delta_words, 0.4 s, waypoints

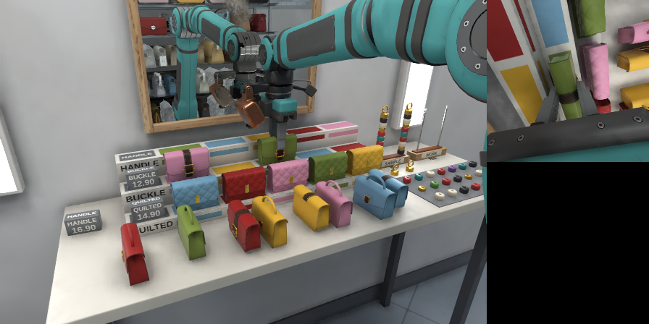R 85 302 824, 0 100 0, 38 0 -93, 30. Base. Camera 436, -1 40 92, 100 1 0

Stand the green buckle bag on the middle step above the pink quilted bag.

R down 1 tipaway 0 open 12 B500500500
